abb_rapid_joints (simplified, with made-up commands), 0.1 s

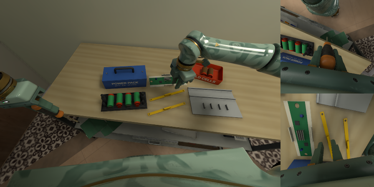R joints 85 47 -88 110 -134 104 107, 453 -211 94, 0 0 -100, -97 -22 0, 22. L joints 61 81 -49 139 -116 106 -162, 319 285 185, 0 -20 -98, 7 98 -20, 29. Torso joints 320. Base. Camera 142 -6 522, 54 -5 -84, -9 -100 0
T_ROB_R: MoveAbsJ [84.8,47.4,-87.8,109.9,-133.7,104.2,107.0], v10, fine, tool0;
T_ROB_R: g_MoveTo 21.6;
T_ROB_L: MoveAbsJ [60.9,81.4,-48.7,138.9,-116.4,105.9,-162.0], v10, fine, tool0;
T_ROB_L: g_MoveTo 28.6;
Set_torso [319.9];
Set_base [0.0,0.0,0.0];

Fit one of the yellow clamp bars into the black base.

T_ROB_R: MoveAbsJ [80.8,45.1,-88.6,108.5,-136.3,101.2,109.9], v200, fine, tool0;
T_ROB_L: g_MoveTo 0.0;
Set_base [0.1,-0.1,0.0];
